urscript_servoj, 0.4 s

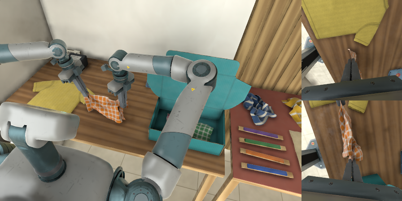R joints 114 18 -100 105 -68 82 16, 525 -12 116, 0 0 -100, 93 -38 0, 3. L joints 117 51 -107 113 117 -73 -34, 540 197 124, 0 -31 -95, 100 -4 1, 2. Torso joints 530. Base. Camera -126 -287 840, 70 15 -70, 24 -97 3
servoj([1.9971, 0.3183, -1.7532, 1.8410, -1.1937, 1.4269, 0.2763]) # right
rq_move(249) # right
servoj([2.0480, 0.8815, -1.8598, 1.9680, 2.0401, -1.2673, -0.5981]) # left
rq_move(251) # left
set_torso([0.530])
set_base([0.000, 0.000, 0.0000])

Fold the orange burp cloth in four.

servoj([2.0022, 0.3561, -1.6999, 1.8680, -1.1798, 1.4799, 0.0443]) # right
rq_move(244) # right
servoj([2.1078, 0.8436, -1.8653, 2.0078, 2.0390, -1.3332, -0.4950]) # left
rq_move(255) # left
